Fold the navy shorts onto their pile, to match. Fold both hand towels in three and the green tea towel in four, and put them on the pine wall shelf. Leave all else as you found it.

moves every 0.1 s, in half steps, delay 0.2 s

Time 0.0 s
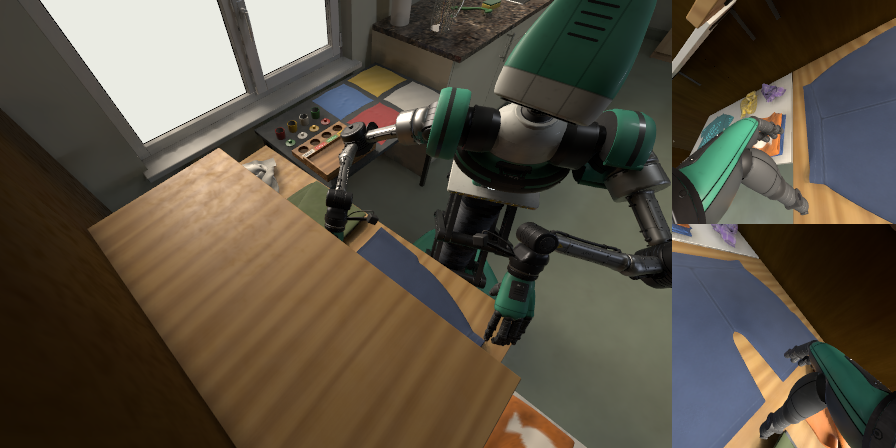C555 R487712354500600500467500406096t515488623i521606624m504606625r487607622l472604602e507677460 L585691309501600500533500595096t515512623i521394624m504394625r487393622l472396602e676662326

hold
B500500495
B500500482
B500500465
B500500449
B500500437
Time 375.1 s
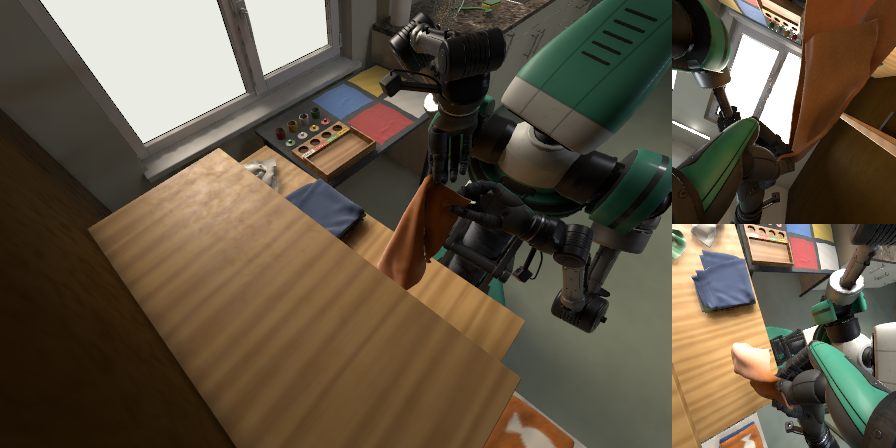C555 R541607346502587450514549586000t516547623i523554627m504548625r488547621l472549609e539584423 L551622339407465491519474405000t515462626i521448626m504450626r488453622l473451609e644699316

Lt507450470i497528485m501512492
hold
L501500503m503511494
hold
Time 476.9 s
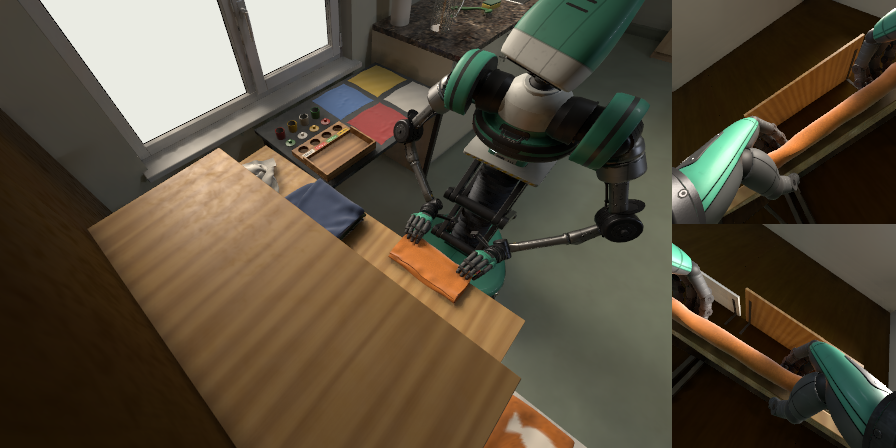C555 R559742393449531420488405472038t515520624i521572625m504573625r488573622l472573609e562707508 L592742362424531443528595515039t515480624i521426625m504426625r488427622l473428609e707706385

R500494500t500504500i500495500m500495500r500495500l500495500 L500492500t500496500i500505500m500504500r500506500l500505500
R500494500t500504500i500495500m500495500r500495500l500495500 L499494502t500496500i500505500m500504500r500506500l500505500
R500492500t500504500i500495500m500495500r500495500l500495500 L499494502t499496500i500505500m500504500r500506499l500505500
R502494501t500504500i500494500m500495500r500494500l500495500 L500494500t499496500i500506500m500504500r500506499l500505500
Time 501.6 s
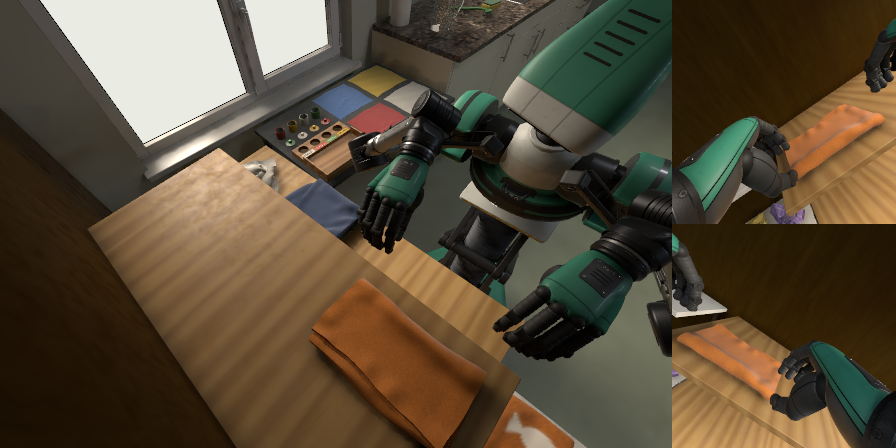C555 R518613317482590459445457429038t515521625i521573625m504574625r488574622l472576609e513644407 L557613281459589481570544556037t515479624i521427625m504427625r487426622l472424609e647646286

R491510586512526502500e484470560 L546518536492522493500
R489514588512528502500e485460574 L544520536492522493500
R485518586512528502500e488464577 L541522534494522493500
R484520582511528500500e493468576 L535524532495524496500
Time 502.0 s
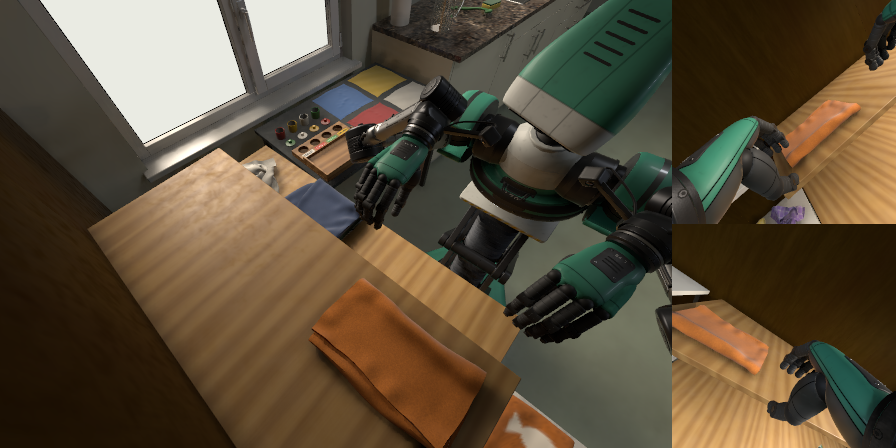C555 R516615334474591469434460437052t515514625i521580625m504580625r488581621l473582609e510639418 L566617288460590482578544544041t515481624i521425625m504425625r487424622l472422609e655650285

R481524578508530496500e497472576 L529526530496528499500
R480526576506530496500e501476577 L528526528498530499500
R478532575504530495500e506478581 L527530525500530500500
R477540573505528493500e511484585 L525532524501528503500
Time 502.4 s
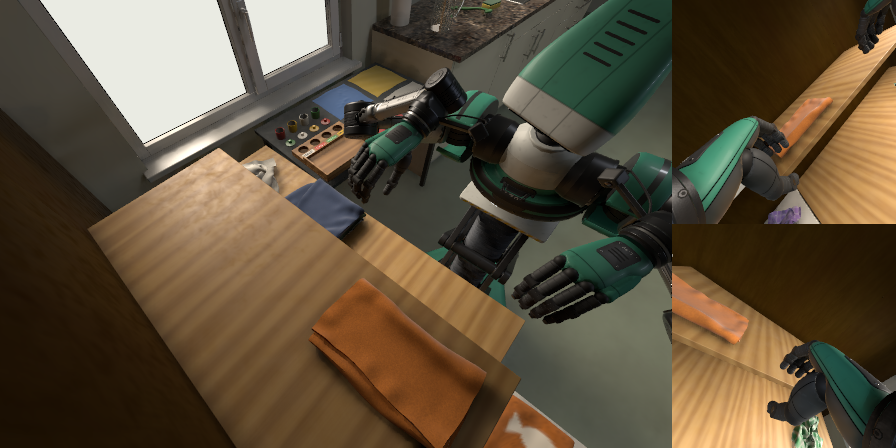C555 R512619351469593479422463450052t515514625i521580625m504580625r488581621l473583609e509633434 L572622295459590486586544527041t515481624i521425625m504425625r487424622l472422609e662656285

R477546573503530493500e515488580 L523534524501528503500
R475552572503530493500e517498575 L521538525501530503500
R474556569502530494500 L518538522501530503500
R473562567504530495500 L514540520501530503500
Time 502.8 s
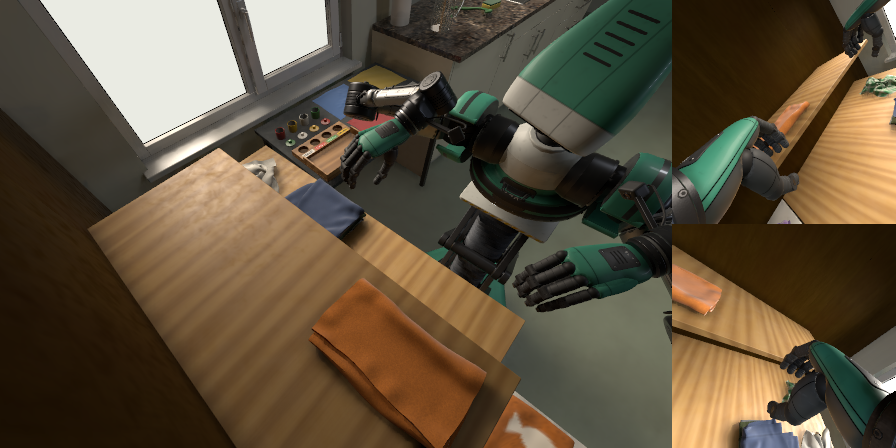C555 R506629368470595488411468469052t515514625i521580625m504580625r488581621l473583609e512631451 L578629301455589496589545507041t515481624i521425625m504425625r487424622l472422609e669664288

R472566564504530495500 L513542518499530502500
R473562556504526495500 L509540516499528502500
R475556548502522494500 L506536513499524502500
R482544536501518496500 L503528510500518500500
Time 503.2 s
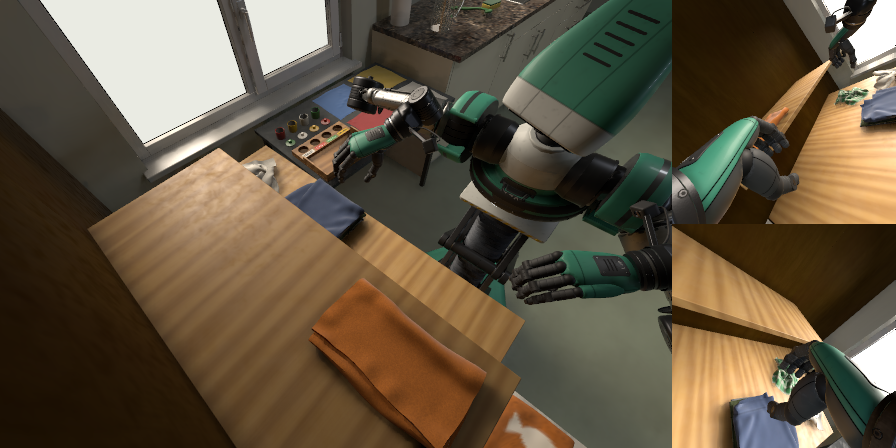C555 R501641380472596495405471485052t515514625i521580625m504580625r488581621l473583609e515637462 L580637305453588504588547491041t515481624i521425625m504425625r487424622l472422609e674673291

R486532525501514496500 L502520507500512500500
R493516512
L500504500
L500500500
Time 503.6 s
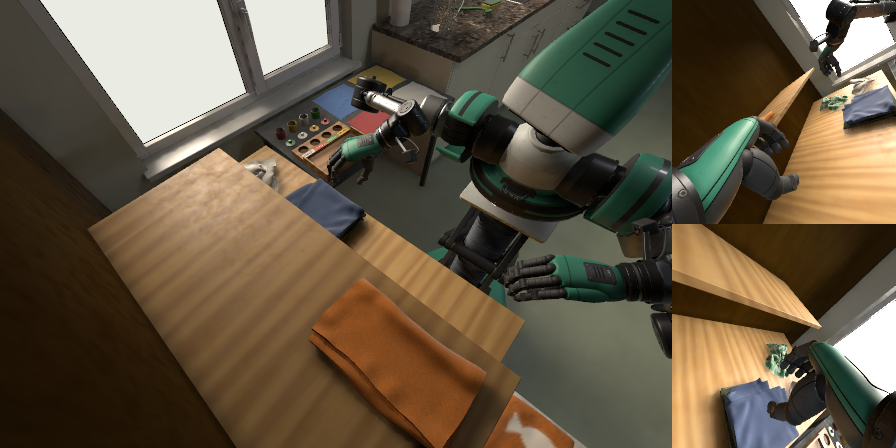C555 R498649387474597498404474496052t515514625i521580625m504580625r488581621l473583609e517639467 L581642307454588509586547480041t515481624i521425625m504425625r487424622l472422609e675677293

hold
hold
B500495500
R500500500 B500485500
B500473500
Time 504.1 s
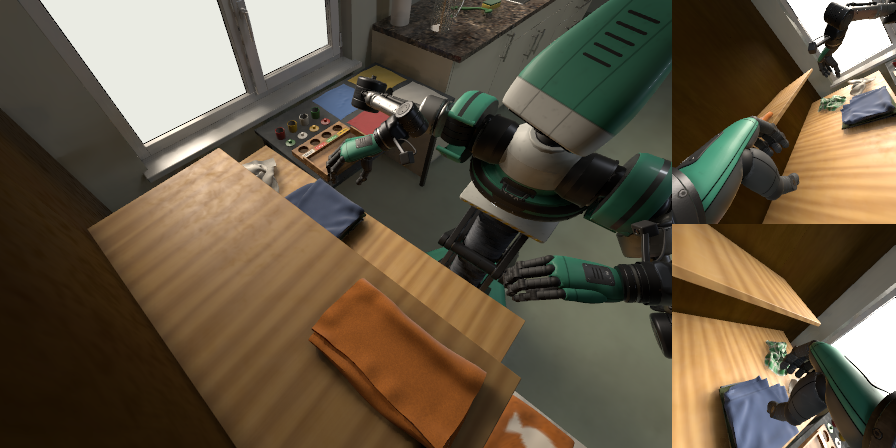C555 R497649387474597499404474496052t515514625i521580625m504580625r488581621l473583609e517639468 L580642307453588510586548481041t515481624i521425625m504425625r487424622l472422609e674677293

R493504508500500500500 B499463499
B499455499
B499448499
B499444500
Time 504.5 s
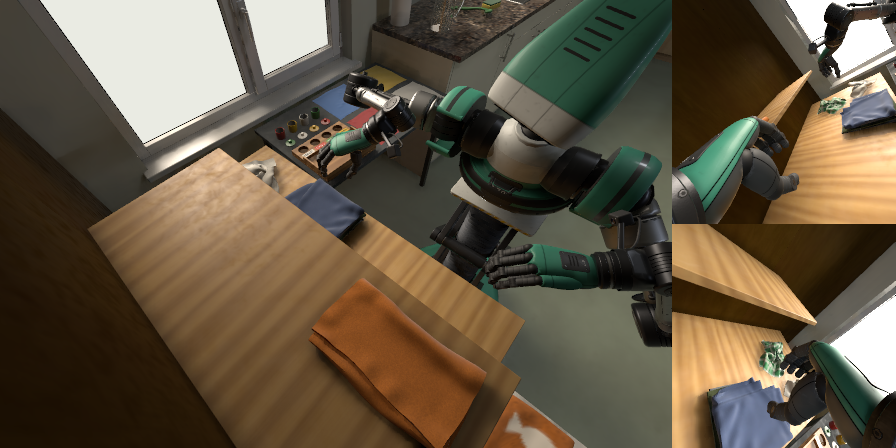C555 R485650399474596499404474496052t515514625i521580625m504580625r488581621l473583609e507639477 L568642319454588510586547480041t515481624i521425625m504425625r487424622l472422609e664677303

B498442500
B498442499
B499444499
R500498500 B499449499
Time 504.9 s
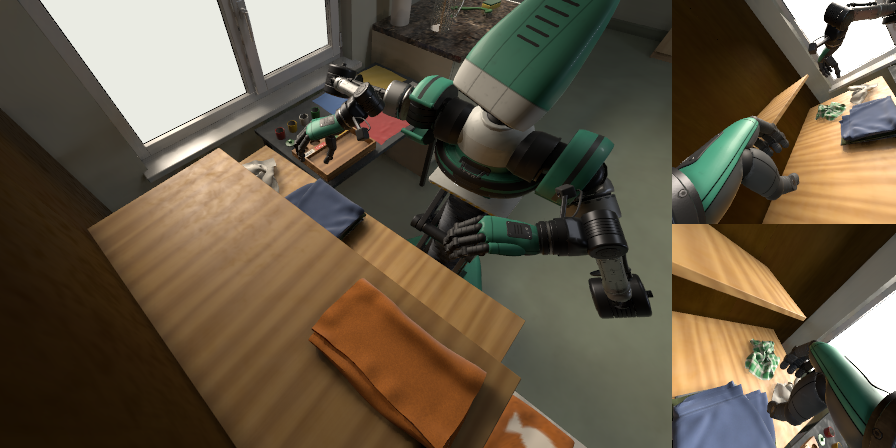C555 R471650413474597499404474496052t515514625i521580625m504580625r488581621l473583609e490639493 L553642333454588510586547480041t515481624i521425625m504425625r487424622l472422609e647677319

B499456499
B499464499
B500475500
B500487500
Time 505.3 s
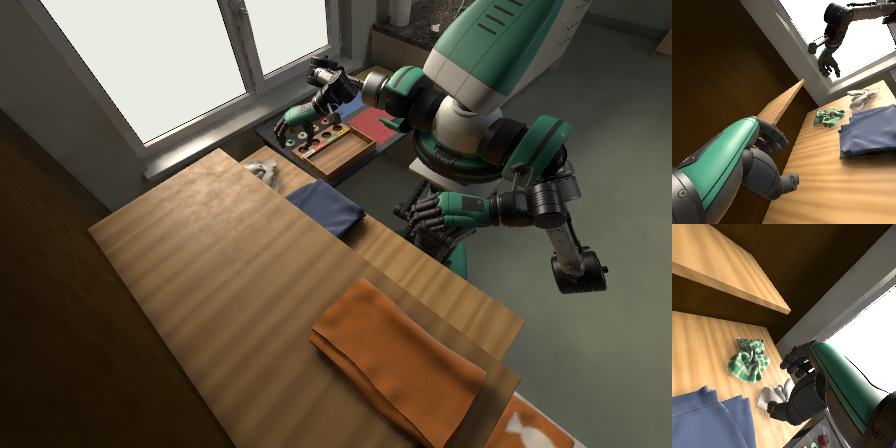C555 R457650427474597499403474496052t515514625i521580625m504580625r488581621l473583609e477639506 L539642346454588510586547480041t515481624i521425625m504425625r487424622l472422609e634677331

hold
hold
hold
hold
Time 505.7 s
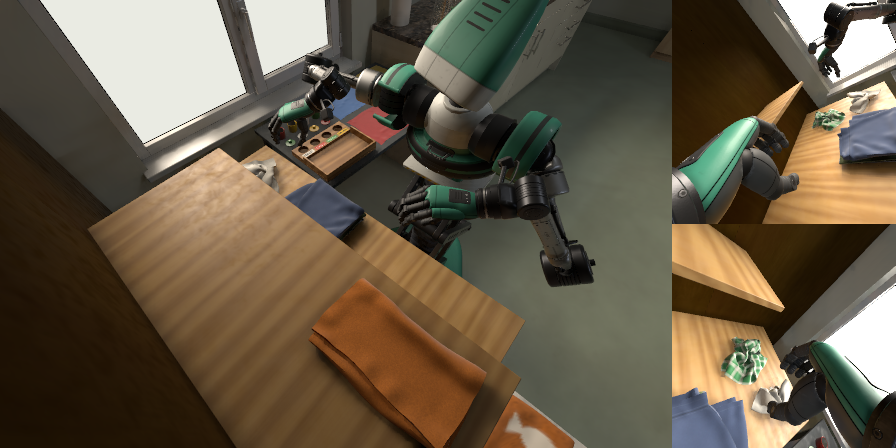C555 R455650428474597499404474496052t515514625i521580625m504580625r488581621l473583609e474639509 L537642348454588510586547480041t515481624i521425625m504425625r487424622l472422609e631677334

hold
hold
hold
R502500501
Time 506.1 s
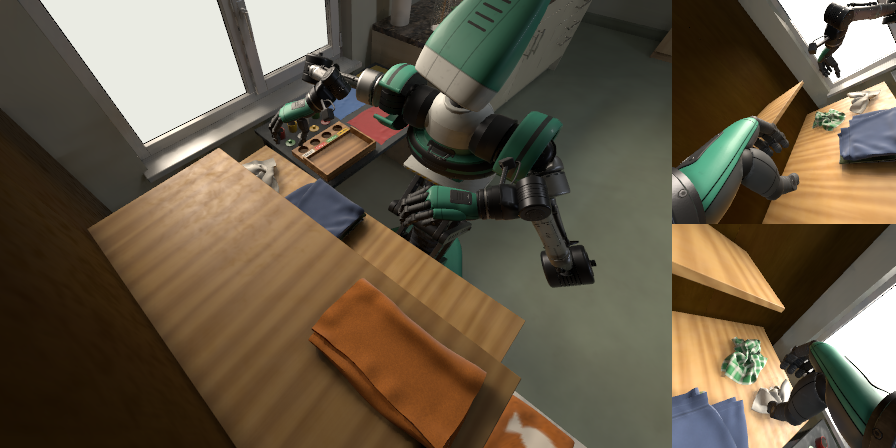C555 R455650429474597499404474496052t515514625i521580625m504580625r488581621l473583609e474639509 L537642348454588510586547480041t515481624i521425625m504425625r487424622l472422609e631677334

R496502509500498500500
R488508521
R480514535499496502500
R476518547499492502500
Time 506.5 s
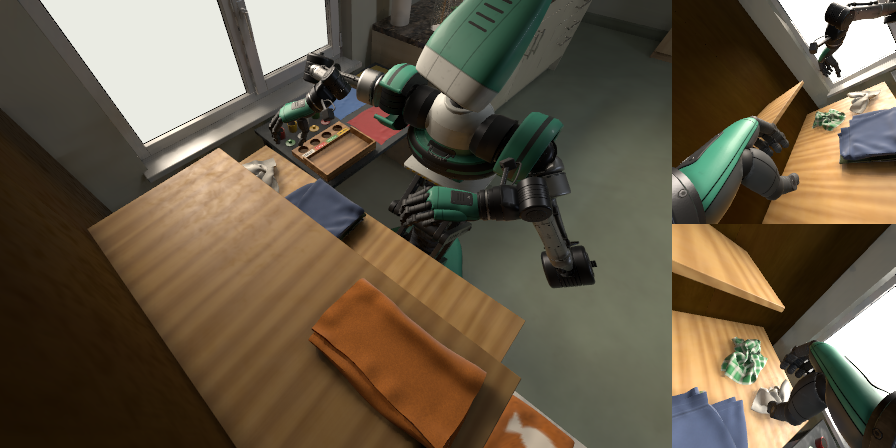C555 R454650430474597499404474496052t515514625i521580625m504580625r488581621l473583609e476640511 L537642348454588510586547480041t515481624i521425625m504425625r487424622l472422609e631677334

R473522556499490504500
R468526563499490504500
R467530567500490504500
R467532567499490502500
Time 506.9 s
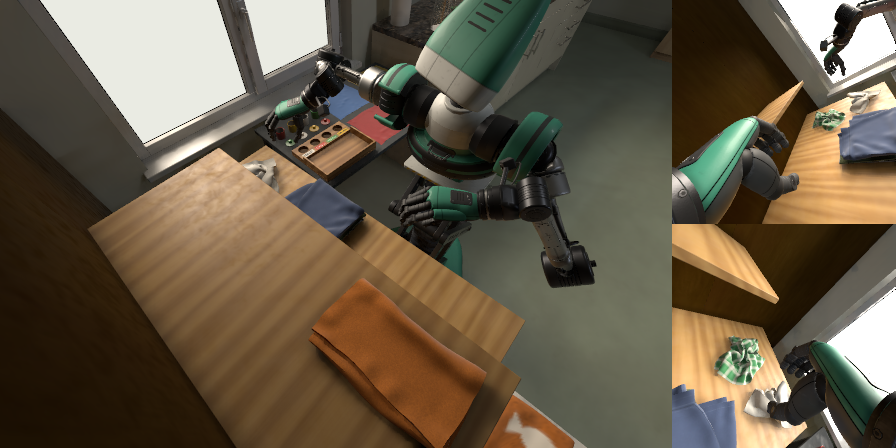C555 R448655441472596497405472490052t515514625i521580625m504580625r488581621l473583609e488643527 L537642348454588510586547480041t515481624i521425625m504425625r487424622l472422609e631677334

R469532565499490502500e590522562
R469532565499490504500
R470534563499490504500
R468534563499490504500
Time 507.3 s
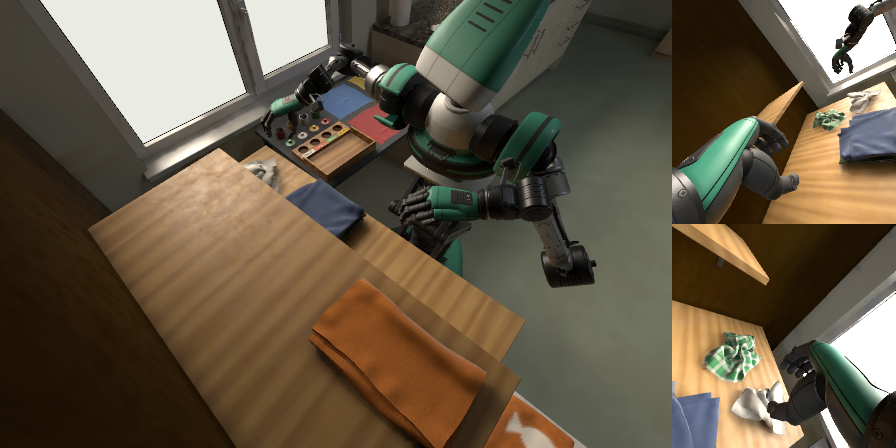C555 R441662454470595495406470483052t515514625i521580625m504580625r488581621l473583609e506647540 L537642348454588510586547480041t515481624i521425625m504425625r487424622l472422609e631677333

R470536563499490504500
R470536563499490504500e571516520
R472538562499490504500e562516512
R472538562499488504500e555512508
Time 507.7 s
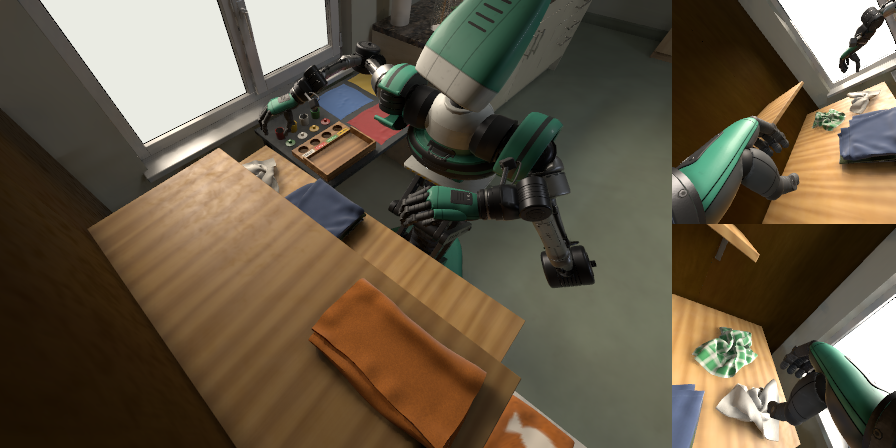C555 R434669468468595492408467476052t515514625i521580625m504580625r488581621l473583609e522649545 L537642348454588510586547480041t515481624i521425625m504425625r487424622l472422609e631677333

R472540562499486504500
R473540560497482503500
R475540561496480505500
R475544561496478505500e529500502
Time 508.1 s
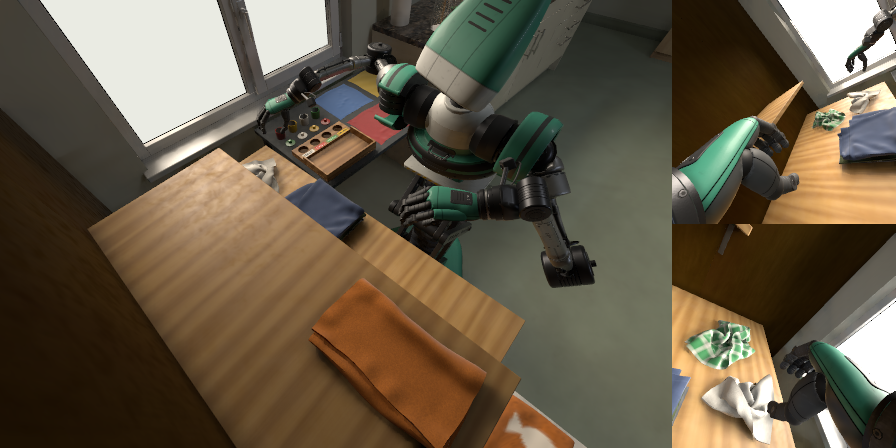C555 R429678480467594488412465468052t515514625i521580625m504580625r488581621l473583609e532651547 L537642348454588510586547480041t515481624i521425625m504425625r487424622l472422609e631677333

R477546562496478505500e517508500
R475544561496480505500e507520498
R476546564498480506500e504544495
R477548562498480506500
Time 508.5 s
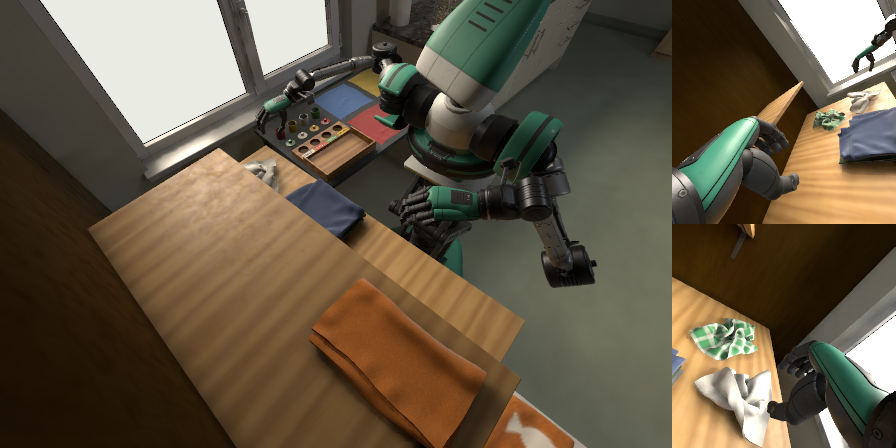C555 R424687492466592480419461456052t515514625i521580625m504580625r488581621l473583609e537652547 L537642348454588510586547480041t515481624i521425625m504425625r487424622l472422609e631677334

R478550560496478505500
R478550560496478505500
R480552559498478506500
R481554557498478506500
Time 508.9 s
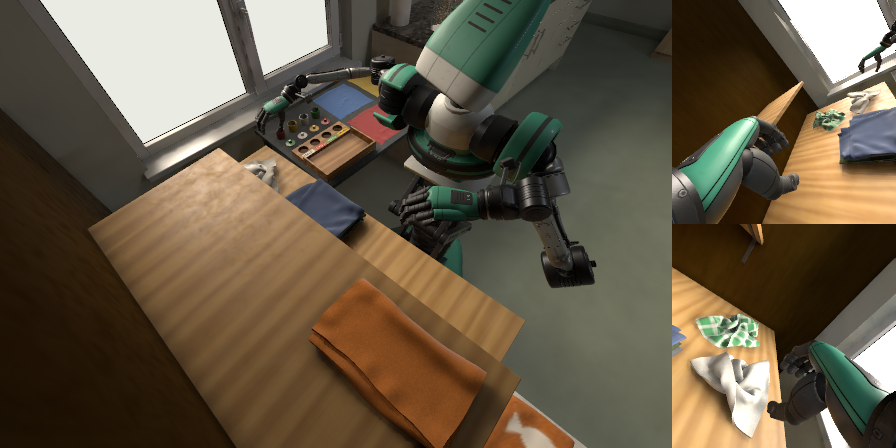C555 R419697504467590473427457446052t515514625i521580625m504580625r488581621l473583609e534666544 L537642348454588510586547480041t515481624i521425625m504425625r487424622l472422609e631677333

R483550551498480506500
R485542546498484506500
R489534534499488504500
R493524525499492502500
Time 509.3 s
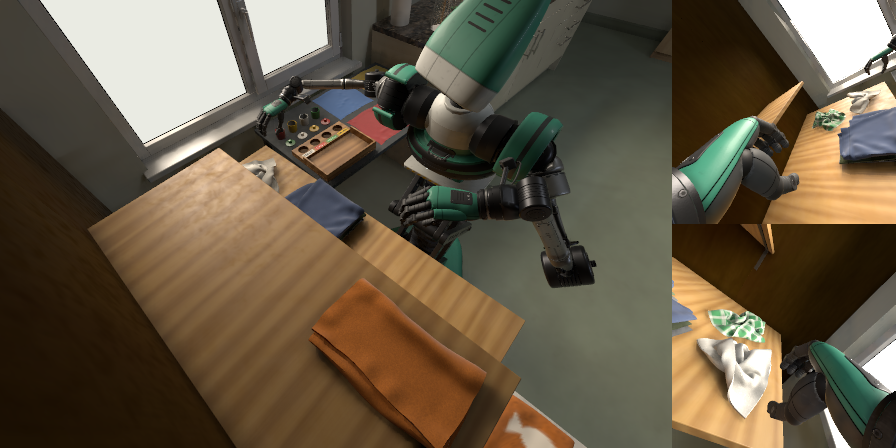C555 R416709516468588466438453437052t515514625i521580625m504580625r488581621l473583609e528675540 L537642348454588510586547480041t515481624i521425625m504425625r487424622l472422609e631677333

R495512513
hold
R500498500502500501500
hold
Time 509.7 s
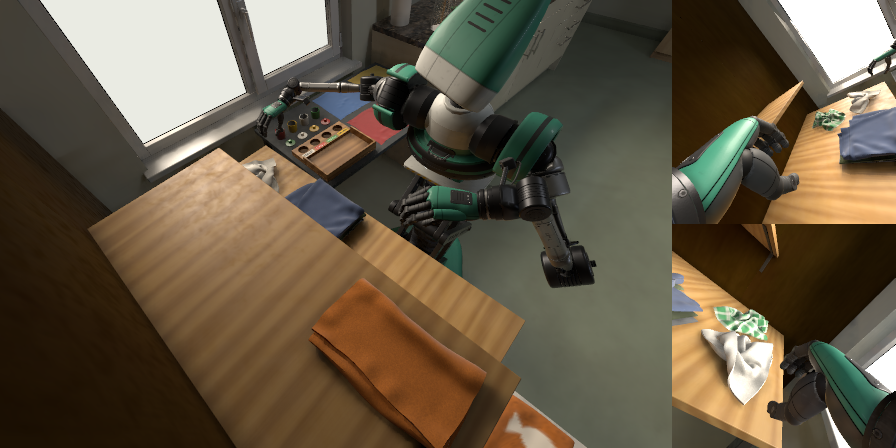C555 R415711518468588465440453435052t515514625i521580625m504580625r488581621l473583609e524677539 L537642348454588510586547480041t515481624i521425625m504425625r487424622l472422609e631677333

hold
hold
R500504494501502496500t500504500i500499500r500498500l500498500
R499508487505502493500t500508499i500497500m500498500
R498514478508504490500t500503500i500499500m500499500
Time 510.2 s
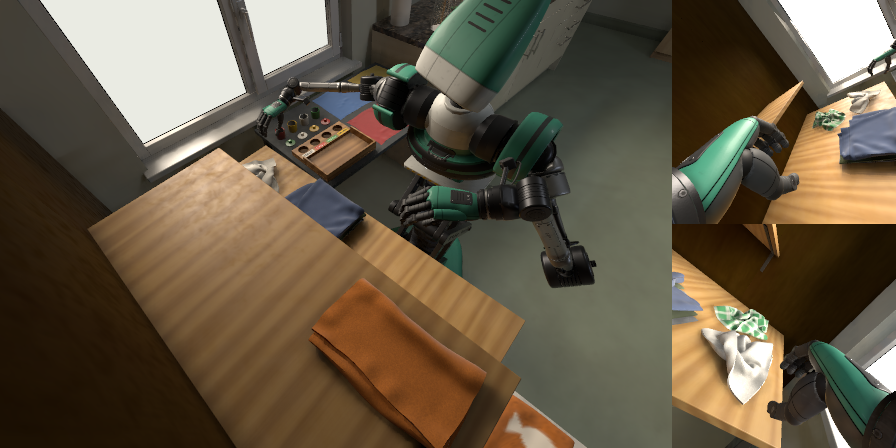C555 R415711518468589466439454435051t515514625i521580625m504580625r488581621l473582609e525676539 L537642348454588510586547480041t515481624i521425625m504425625r487424622l472422609e631677333

R497518473511508487500t500499500i500499500m500498500
R497526467515510484500
R496530466517510483500
R496532466518510481500
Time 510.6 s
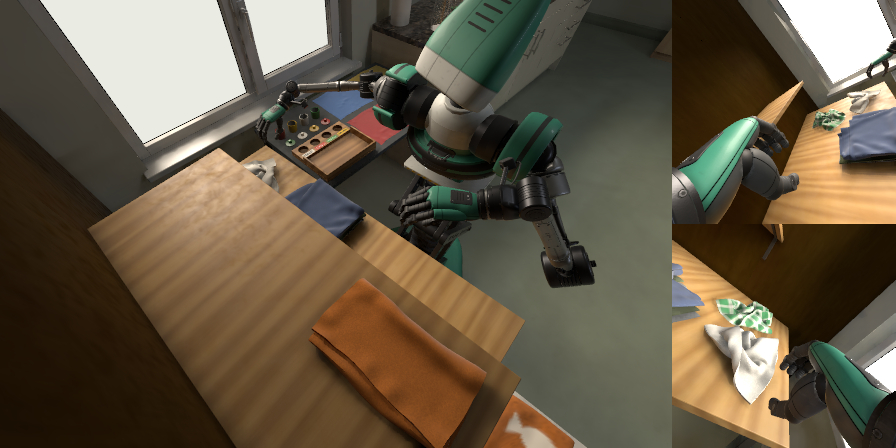C555 R414715513475593474433464435047t515517624i521578625m504579625r488579622l472581609e524672541 L537642348454588510586547480041t515481624i521425625m504425625r487424622l472422609e631677333

R496534471518510481500t500499500
R496536475518510481500
R498536478518510481500
R498538482515510482500
